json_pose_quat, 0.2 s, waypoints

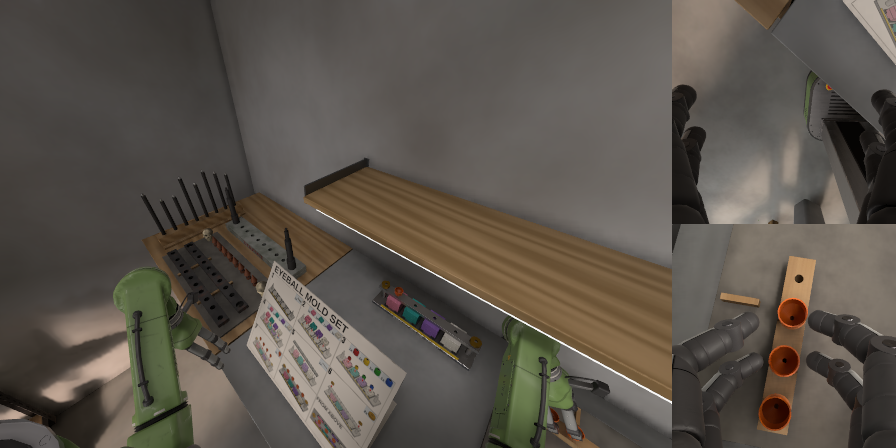R 332 -500 71, -27 -52 -81, -89 46 0, 36, tips 19 -26 147, 18 26 147, -18 26 147, -18 -26 147. L 369 379 137, 0 0 -100, 0 -100 0, 126, tips 18 74 147, 18 -74 147, -18 -74 147, -18 74 147. Base. Camera 119 7 743, 80 6 -59, 7 -100 0
{"right": {"position": [0.332, -0.500, 0.071], "rotation": [0.266, 0.493, -0.813, 0.160], "gripper": 0.036, "thumb": [0.019, -0.026, 0.147], "index": [0.018, 0.026, 0.147], "middle": [-0.018, 0.026, 0.147], "ring": [-0.018, -0.026, 0.147]}, "left": {"position": [0.369, 0.379, 0.137], "rotation": [0.000, 1.000, 0.000, 0.000], "gripper": 0.126, "thumb": [0.018, 0.074, 0.147], "index": [0.018, -0.074, 0.147], "middle": [-0.018, -0.074, 0.147], "ring": [-0.018, 0.074, 0.147]}, "base": [0.000, 0.000, 0.000]}

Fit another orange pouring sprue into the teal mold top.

{"right": {"position": [0.332, -0.500, 0.060], "rotation": [0.264, 0.497, -0.810, 0.163], "gripper": 0.035, "thumb": [0.019, -0.025, 0.147], "index": [0.018, 0.025, 0.147], "middle": [-0.018, 0.024, 0.147], "ring": [-0.018, -0.025, 0.147]}, "base": [0.000, 0.001, 0.001]}
